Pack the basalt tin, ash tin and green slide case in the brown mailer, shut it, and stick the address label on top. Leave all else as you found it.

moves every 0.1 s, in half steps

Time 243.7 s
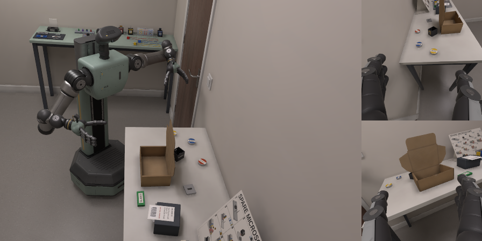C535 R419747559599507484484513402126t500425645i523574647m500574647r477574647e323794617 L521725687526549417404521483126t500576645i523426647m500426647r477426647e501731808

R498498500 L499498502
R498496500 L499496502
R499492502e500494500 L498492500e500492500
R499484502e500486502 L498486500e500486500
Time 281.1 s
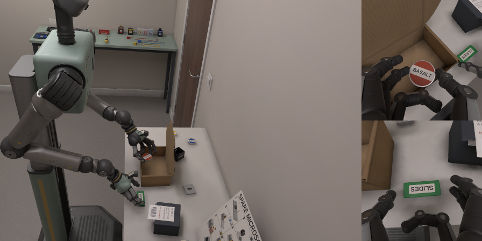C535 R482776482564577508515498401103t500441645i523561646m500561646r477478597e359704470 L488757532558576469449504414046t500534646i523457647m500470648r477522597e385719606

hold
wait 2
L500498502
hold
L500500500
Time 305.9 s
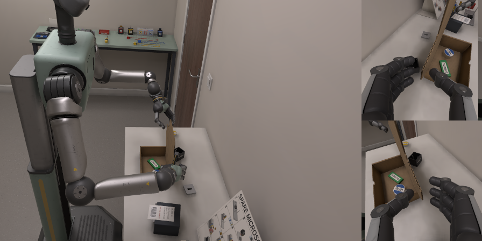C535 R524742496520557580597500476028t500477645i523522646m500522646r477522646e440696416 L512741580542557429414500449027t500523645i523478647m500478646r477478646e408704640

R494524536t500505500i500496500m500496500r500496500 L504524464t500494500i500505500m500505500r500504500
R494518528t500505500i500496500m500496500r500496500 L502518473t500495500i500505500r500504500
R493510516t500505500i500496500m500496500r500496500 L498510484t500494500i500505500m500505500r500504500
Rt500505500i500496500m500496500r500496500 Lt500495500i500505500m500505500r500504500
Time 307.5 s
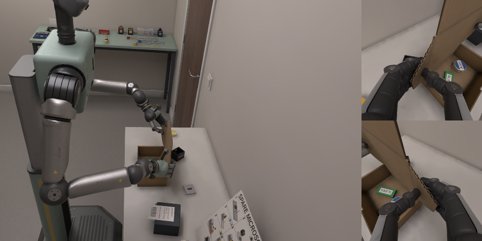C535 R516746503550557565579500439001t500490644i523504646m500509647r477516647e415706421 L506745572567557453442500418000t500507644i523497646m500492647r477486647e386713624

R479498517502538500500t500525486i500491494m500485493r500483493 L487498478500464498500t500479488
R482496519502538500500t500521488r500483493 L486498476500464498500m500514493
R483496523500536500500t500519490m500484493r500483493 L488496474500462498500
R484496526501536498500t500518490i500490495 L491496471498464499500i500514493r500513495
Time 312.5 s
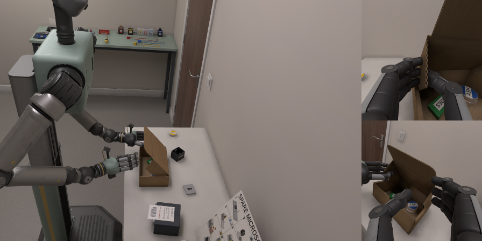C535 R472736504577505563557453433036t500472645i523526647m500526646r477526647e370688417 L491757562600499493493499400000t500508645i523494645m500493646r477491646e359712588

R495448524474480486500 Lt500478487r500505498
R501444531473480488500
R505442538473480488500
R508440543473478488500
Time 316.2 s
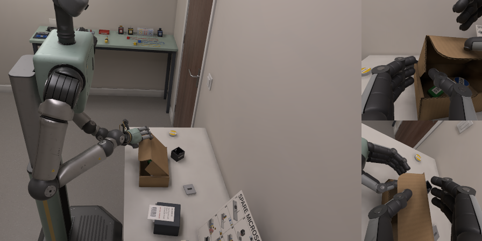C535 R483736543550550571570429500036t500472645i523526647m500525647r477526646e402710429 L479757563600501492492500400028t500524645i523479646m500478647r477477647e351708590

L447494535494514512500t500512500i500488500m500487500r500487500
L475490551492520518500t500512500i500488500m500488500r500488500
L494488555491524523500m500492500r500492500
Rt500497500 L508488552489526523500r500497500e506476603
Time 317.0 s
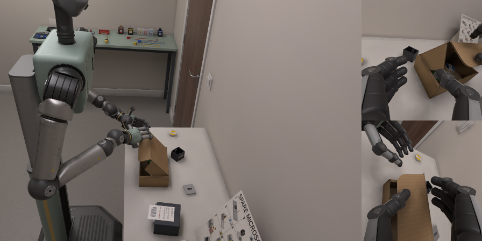C535 R483737543550550571570429500039t500469646i523526647m500526647r477526646e402710429 L480753579587527458462479410054t500536645i523465646m500465647r477464647e351697626

L555486506491524523500
Rt500502500 L561488498491524523500
L567488495491526525500
Rt500502499 L568488492491526525500
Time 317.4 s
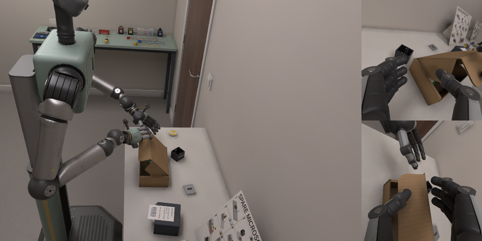C535 R483737543550550571570429500037t500471645i523526647m500526647r477526646e402710429 L494750578572537441451465420054t500537645i523465646m500464647r477464647e370699639

L570486492491524525500
L568488490491524525500
Rt500501500 L568488490491526523500
L567488486491526523500
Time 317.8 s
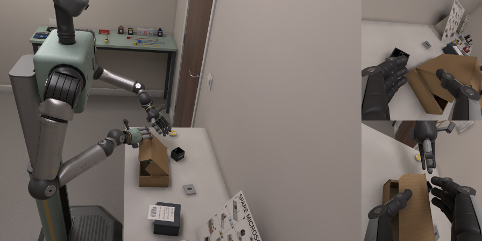C535 R483737543550550571570429500036t500473645i523526647m500526647r477526646e402710429 L507749577555543428446453431054t500537645i523465646m500464647r477464647e395702644

L567490480491526523500
L564498467491524523500
Rt500499500 L556506450491522523500
L544516434494520520500
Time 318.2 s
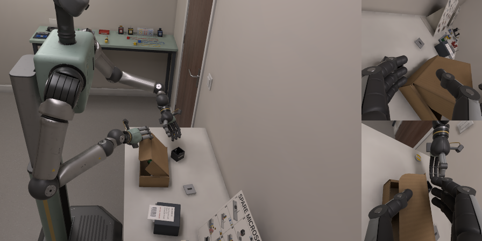C535 R483737543550550571570429500035t500473645i523526647m500526647r477526646e402710429 L522749568531544416444436446054t500537645i523465646m500464647r477464647e424701639

L530524425495516514500
L515524431496512509500
L508520445499508506500
Rt500498501 L504512466501504504500
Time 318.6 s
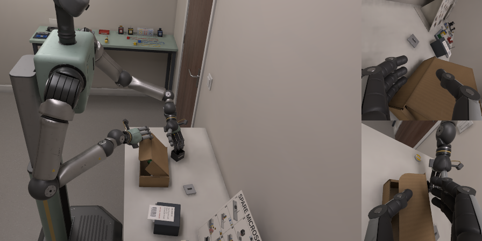C535 R483737543550550571570429500035t500473644i523526647m500526647r477526646e402710429 L525754554521544413445431453054t500537645i523465646m500464647r477464647e440700629

hold
hold
L498498500
hold
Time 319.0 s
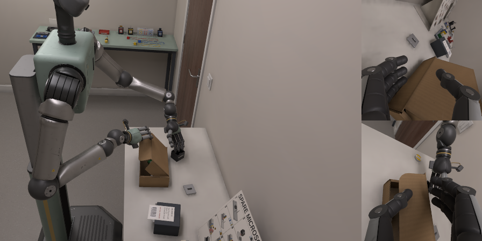C535 R483737543550550571570429500035t500473645i523526647m500526647r477526646e402710429 L525755553520544413445431453054t500537645i523465646m500464647r477464647e441700627

L491502498
Rt500497501 L479508497
R499504502498500499500 L468512495
R496514509489500498500 L462512495
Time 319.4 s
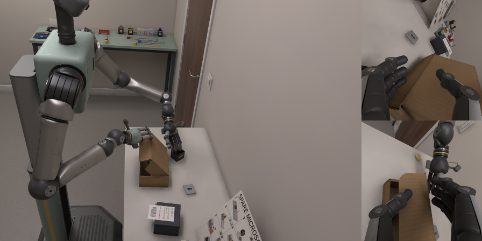C535 R483737543550551570570429502035t500473645i523526647m500526647r477526646e402710429 L521757553520544413445431452054t500537645i523465646m500464647r477464647e437702628

R500524516484500502500 L466510494498502500500
R511528520485500506500e528520532 L472508496
R521530520488500509500 L483504498
R526532516488502511500r500500501 L492502500500500500500
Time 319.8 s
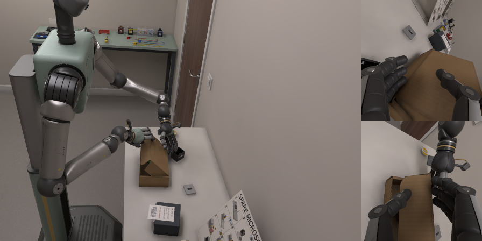C535 R485743547548559564573432508037t500471645i523526647m500526647r477527646e406714435 L516758552520543412444431453054t500537645i523465646m500464647r477463647e433704629

R524530513491506514500t500499500
R516528507498510517500 Lr500502500
R507528503502512516500r500499500 L494500499
R500530500501510512500
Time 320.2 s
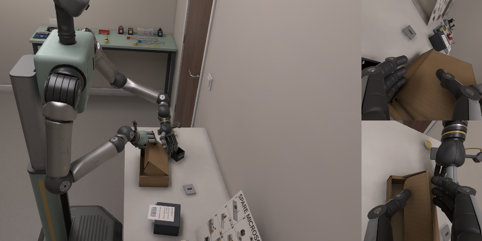C535 R489750548544567559581442505039t500470645i523526647m500526647r477528647e410717442 L516758552520543412444431453054t500537645i523465646m500464647r477463647e432704629

R494530499498506509500t500501499r500497499 Lr500503500
R489530498r500496499
R485526497501506506500t500503499r500495499
R480522494507512511500r500493499 Lr500504499
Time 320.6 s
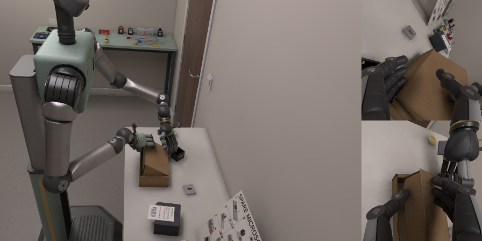C535 R486755548543569558584446502041t500468645i523526647m500526647r477531647e408717443 L516758552520543412444431453054t500537645i523465646m500464647r477463647e432704629

R480516492512518516500t500505499r500492499
R480510492515524519500t500506500r500490499
R484504493515526521500t500507499r500488498
R486504495516526523500t500508499r500487498
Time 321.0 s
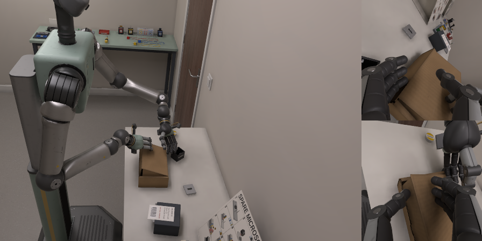C535 R483757547543569558589458483039t500470645i523526647m500526647r477533648e401717444 L516759552520543412445431453054t500537645i523465646m500464647r477466646e432704629

R489506496516526523500r500485497 Lr500501500
R493510496515526521500t500507499r500484497
R497514497517526521500r500483496 Lr500500501
R500518498518528523500r500483496 Lr500499500
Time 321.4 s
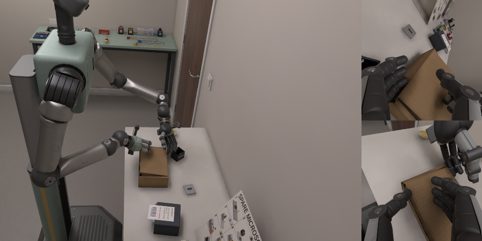C535 R482759547544569558589475463035t500474645i523526647m500526647r477525646e395717448 L516759552520544412445431453054t500537645i523465646m500464647r477466647e432704629

R502520500515524521500r500485496 Lr500499500
R500518502509516514500t500499500 Lr500499500
R498514500506510509500t500497501r500495499
Rt500496501r500499500
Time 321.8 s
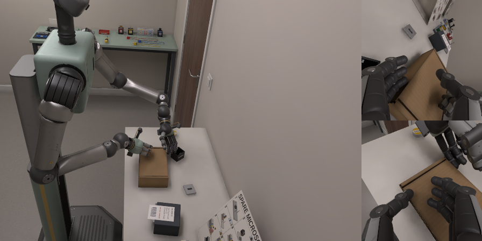C535 R483762547544569558586486452034t500475645i523526647m500526647r477517644e392717452 L516759552520544412445431453054t500537645i523465646m500464647r477465646e432704629

Rr500501500
Rt500498500r500503501
Rr500505501
Rr500506502
Rr500507502
Rr500508503 L499500496
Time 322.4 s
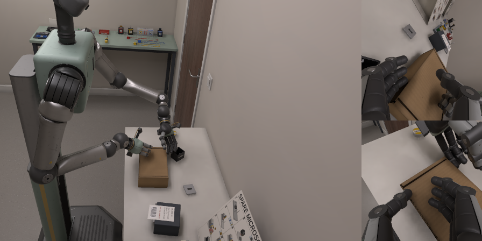C535 R482762548543569558586486451036t500472645i523526647m500526647r477520645e392717453 L516759552520544412445431453054t500537645i523465646m500464647r477465647e432704629

Rr500509503
Rr500509502
Rr500508502
Rr500507501
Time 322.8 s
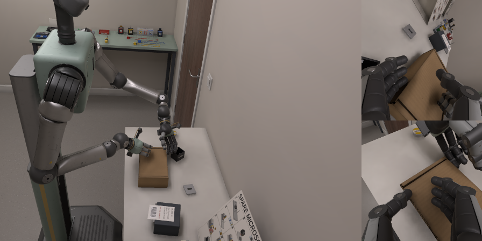C535 R482762547543569558586486451036t500472645i523526647m500526647r477526647e392717453 L516759552520544412445431453054t500537645i523465646m500464647r477465647e432704629

R498496499t500498500i500502500m500501500r500507501 L498496500501500498500t500502500i500498500m500499500r500498500
R493484497r500507501 L499490502502504491500t500506500i500494500m500495500r500495500
R488468493500500498500r500502500 L498482509504510483500r500494500
R484462469492500494500m500501500r500497499 L497476513506514474500
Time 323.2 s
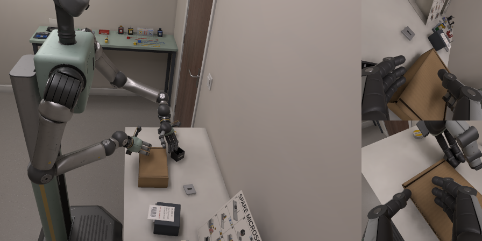C535 R481758546544569557586485452039t500471645i523528647m500527647r477532648e390717452 L516756553520544412436438455062t500541645i523461646m500461647r477461647e432703630

R484466442485502487500 L497474513507516470500m500498500
R492482422479502480500e475476444 L493476514507518470500e506480525
R500500412477504479500r500498500e477472444 L491480516508520471500m500499500
R505508406474504477500 L488486519508522473500
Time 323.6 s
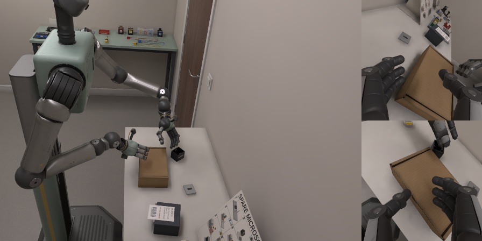C535 R480755529555571545582466454039t500471645i523528647m500528647r477528647e385711441 L515752557517545412418457462065t500542645i523460646m500460647r477459647e432699636

R505510406474504477500 L484492518509524475500
R505508406474504477500 L482496521511524475500
R505508406474504475500 L482494521511524475500
R503510407474504475500 L480494521511526477500
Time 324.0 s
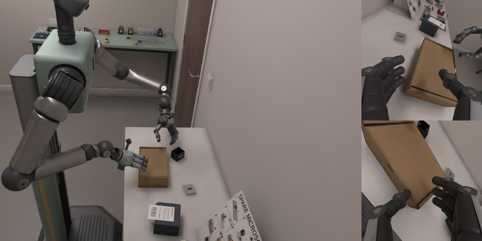C535 R482757511566568532574446460039t500471645i523528647m500528647r477528647e379704432 L512751561511548413407473473065t500542645i523460646m500459646r477459647e434695640

R503510407474506477500 L480494519511526477500
R505510406474506477500 L482496519511526475500
R505510406474504477500 L482496519511524477500
R503510407474504477500 L485496516508520482500
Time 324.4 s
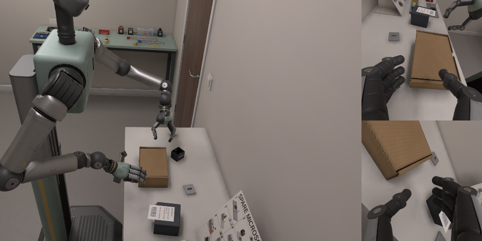C535 R483759487579559515561426473039t500471645i523528647m500528647r477528647e374697425 L508750566504555417401494492065t500542645i523460646m500459646r477459647e436691644

R503510409474504477500 L488496511505514486500
R503512407474504475500e497480478
R505512406474504475500 L496498501501502498500
R505510408474504477500
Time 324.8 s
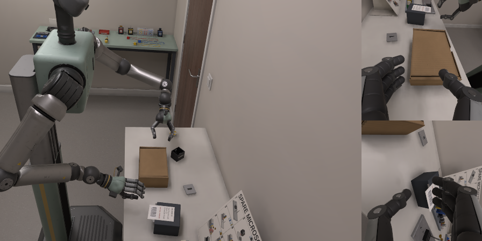C535 R485761467589546503546412487039t500471645i523528647m500528647r477528647e373692420 L507750567502556417400499497065t500542645i523460646m500459646r477459647e436689645

R504510411477506479500 L498498500
R501508432482504484500
R501504452487502489500
R501502477492502494500
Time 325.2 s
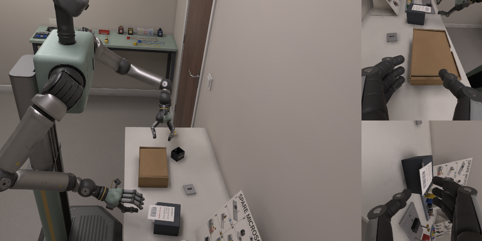C535 R486762453593536496536407498039t500471645i523528647m500528647r477528647e372691418 L506750567502556417400499497065t500542645i523460646m500459646r477459647e436689645

hold
R498500500
hold
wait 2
R500498498
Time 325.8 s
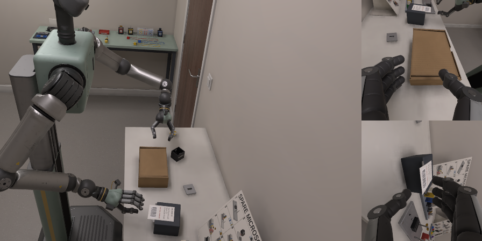C535 R486762453593536495536407498039t500471645i523528647m500528647r477528647e372691419 L507750567502556417400499497065t500542645i523460646m500459646r477459647e436689645

R500500498
hold
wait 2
Lt500483500i500510500m500511500r500511500
R498498499
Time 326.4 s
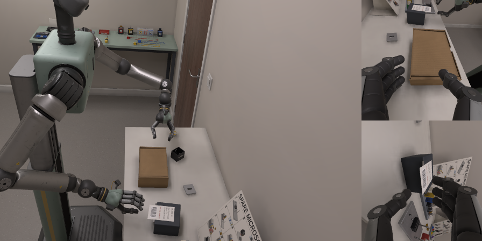C535 R486763453593536495536407498039t500471645i523528647m500528647r477528647e372691419 L507750567502556417400499497062t500540645i523461646m500461647r477461647e436689645

Lt500474494i500510500m500511500r500511500
Lt500473490i500510500m500509500r500510500
Lt500474488r500507500
Lt500476486
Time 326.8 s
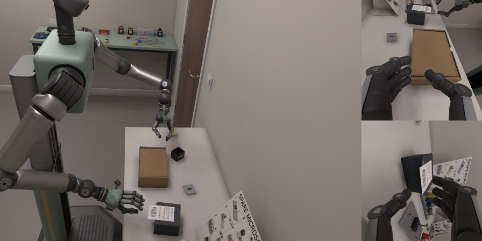C535 R486762453593536495536407498039t500471645i523528647m500528647r477528647e372691419 L507750567502556417400499497020t500511638i523473646m500473647r477474647e436689645

Lt500480486m500502500
Lt500483487
Lt500485489
Lt500487491
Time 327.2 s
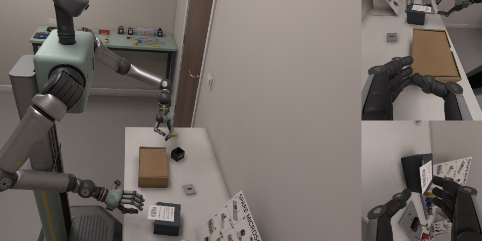C535 R486762453593536495536407498039t500471645i523528647m500528647r477528647e372691419 L507750567502556417400499497000t500490624i523476646m500475647r477476647e436689645

Lt500488492
Lt500489490
R500502500t500502500i500498500m500498500r500498500 Lt500497497
R513512501500500492500t500505500i500495500m500495500r500495500 Lt500497497
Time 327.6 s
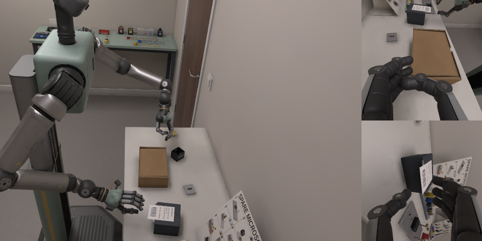C535 R486763453593536495536407498039t500471645i523528647m500528647r477528647e372691419 L507750567502556417400499497000t500479613i523476646m500475647r477476647e436689645

R528520504500498484500i500495500r500495500 Lt500498498
R536520504500498484500t500505500i500495500m500495500r500495500
R537512502499498488500t500505500i500495500m500495500r500495500
R533506501499500494500t500505500i500495500m500495500r500495500
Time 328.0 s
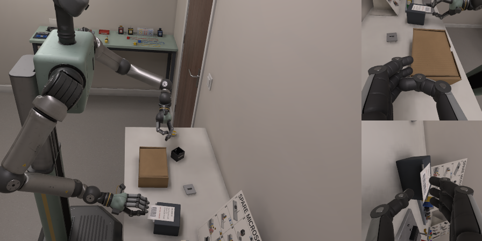C535 R493766453597525496525403499028t500476645i523522647m500522647r477522647e377698424 L507750567502556417400499497000t500476612i523476646m500475647r477476647e436689645

R524502498t500505500i500495500m500495500r500495500
R512498499t500505500i500495500m500495500r500495500 Lt500499499
Rt500505500i500495500m500495500r500495500
Rt500505500i500495500m500495500r500495500 Lt500499499
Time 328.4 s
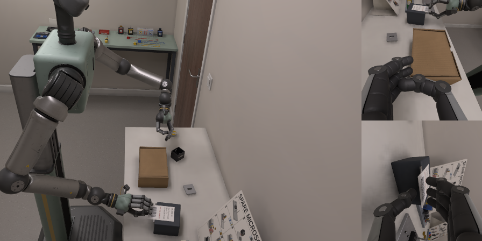C535 R497767453597525496525403499018t500481645i523517647m500517647r477517647e379700425 L507750567502556417400499497000t500476611i523476646m500475647r477476647e436689645

Rt500505500i500495500m500495500r500495500
Rt500505500i500495500m500495500r500494500 Lt500499499
Rt500505500i500495500m500495500r500494500 Lt500500499
Rt500505500i500495500m500495500r500494500 Lt500501500
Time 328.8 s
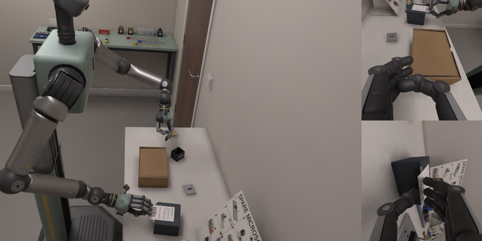C535 R497766453597525496525403499006t500487645i523511647m500510647r477510647e379700425 L507750567502556417400499497000t500475610i523476646m500475647r477476647e436689645

Rt500505500i500494500m500495500r500494500
Rt500505500i500495500m500495500
Rt500501500i500499500m500499500r500498500
R500486500500498498500t500504498i500499499m500498499r500497498 L495498497503506495500t500500499
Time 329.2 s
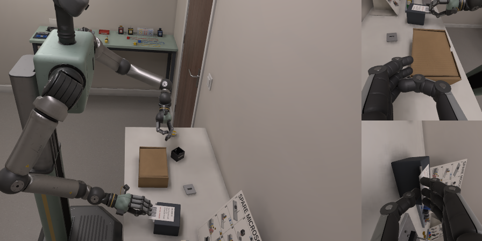C535 R497766453597525496525403499000t500489646i523506647m500507647r477507648e379700425 L506750567502556417400499497000t500476610i523476646m500475647r477476647e436689645

R500470498t500505497 L495498495506512488500
R498456499500496500500t500506497i500497498m500497498r500496498 L492498494508518482500t500499498
R496446499500494500500t500505498i500497499m500497499e501466459 L490500494509522477500
R496440501500492500500m500496499 L488498494511524477500t500499498
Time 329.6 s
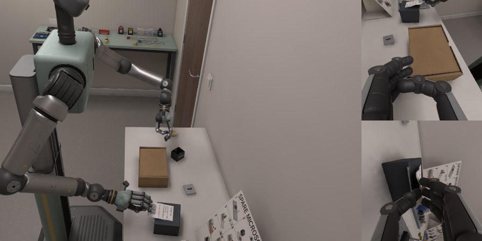C535 R497760453597524498524403500000t500491644i523505646m500507647r477504646e378695419 L506750566500560420401509507000t500475609i523476646m500475647r477476647e438688645

R497442505500488500500r500498500 L488498494511524477500
R500452516500480500500 L490498492511524477500t500499498
R499468531500470500500 L490500492509524477500t500499498
R497482542500466500500 L490498492509524477500
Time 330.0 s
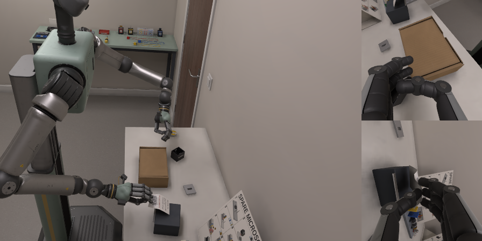C535 R497748458596525513524403504000t500492644i523503646m500507647r477502646e381686408 L503750564496567426408526528000t500474607i523476646m500475647r477476647e440686646

R498494544500464500500 L490498494511524477500t500499498
R498498546500464500500 L488498494511524475500t500499499
R498500546500464500500 L488500494509524477500
R496500546500464500500 L488498493509524477500t500500499
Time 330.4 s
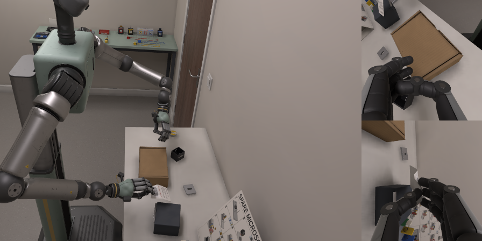C535 R497747468589525538523403510000t500492644i523503646m500506647r477502646e390681401 L501751563496573432420538547000t500473605i523476646m500475647r477476647e441684646

R498500544500464500500 L490498492509522477500t500501499
R498498544500464500500 L488500494511522477500
R498498546500464500500 L488498494511524477500t500500499
R498500546498464500500 L488498494509524475500t500499500
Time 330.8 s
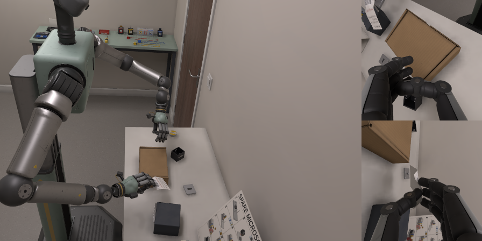C535 R497747478576525560519403516000t500492644i523503646m500506647r477502646e399678397 L500751562498579439437547562000t500474604i523476646m500475647r477476647e441683647

R498498546498464500500 L488500494509524475500t500499501
R499498548500464500500 L488500494511524477500
R501500547500464500500 L488498494511524477500t500500499
R500500545500464500500 L488498493509524477500t500501500
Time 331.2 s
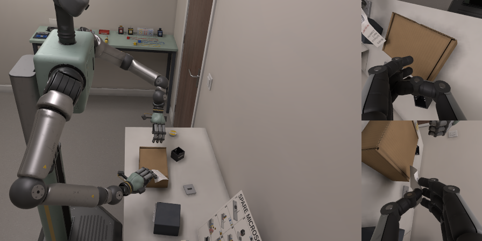C535 R497748489557526578514403521000t500492644i523503646m500506647r477502646e409679396 L497751560502584445459551576000t500473605i523476646m500475647r477476647e441682648

R498498546498464500500 L488498494509524477500
R499498548498464500500 L488498494509524477500
R501498547498464500500 L488500494509522477500t500500501
R501498547500464500500 L491500496508516482500
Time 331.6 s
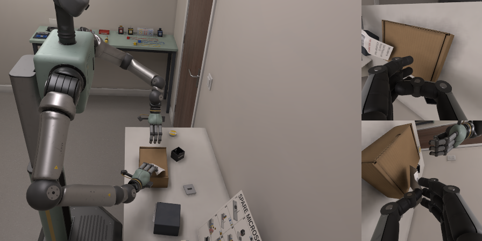C535 R497748498538526589509404525000t500492644i523503646m500506647r477502646e420682398 L496751559506586450479550584000t500474605i523476646m500475647r477476647e441681649

R501498547500464500500t500503499m500495498r500499499 L491500498506512488500
R499500549499464502500 Lt500500499
R499498549498464500500 Lt500500499
R501498549498464500500 L498498500
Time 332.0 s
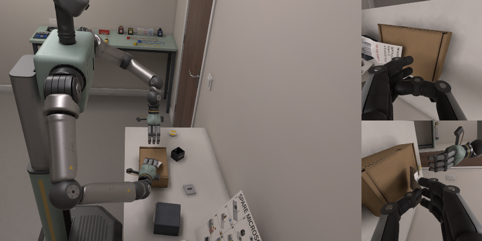C535 R497748510510527596502404527000t500491645i523503646m500506647r477502646e434687405 L495751559509587452489548587000t500473605i523476646m500475647r477476647e441681649

R501498547498464500500
R500498537500470500500
R500498527500480500500 Lt500500501
R497498513498490500500
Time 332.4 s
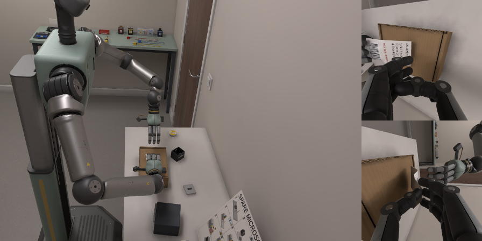C535 R497748518489527596497404527000t500491645i523503646m500506647r477502645e447690413 L495751559509587452489549587000t500474604i523476646m500475647r477476647e441681649

Lt500500499
Lt500500499
R498498500
hold
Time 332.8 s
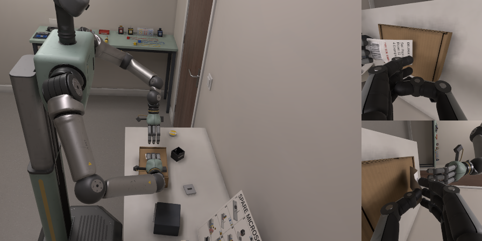C535 R497748518488528595497404527000t500491645i523503646m500506647r477502645e448689413 L495751559509587452489549587000t500473604i523476646m500475647r477476647e440681649

Lt500500501
hold
R499498502
L496498501t500500499
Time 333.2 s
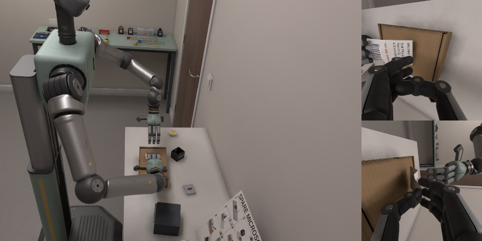C535 R497748519488528595497404527000t500491645i523503646m500506647r477502645e448690413 L495751559509587452489549587000t500474605i523476646m500475647r477476647e441681649

Lt500500499
hold
hold
R499512502491500498500 Lt500500501
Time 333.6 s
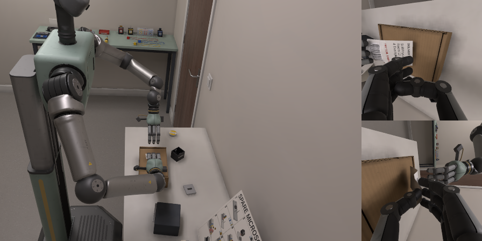C535 R497748519488528595497404528000t500491645i523503646m500506647r477502645e448690413 L495751559509587452489549587000t500473604i523476646m500475647r477476647e440681649

R497526507481498496500 L500502498
R494534512472498496500 L500518490
R495534514468500495500 L501536479t500500499e510514481
R496530511468500495500 L501546471500502498500t500500499
